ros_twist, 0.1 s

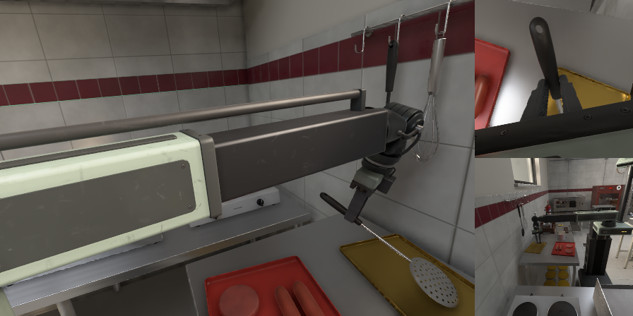R 211 -788 134, 28 12 -95, 40 -92 0, 21. Camera -190 -343 471, 90 -32 -28, -36 -93 -9

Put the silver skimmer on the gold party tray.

twist: {linear: {x: -0.002, y: 0.000, z: -0.093}, angular: {x: 0.06, y: -0.15, z: 0.00}}
gripper: {position: 0.015}
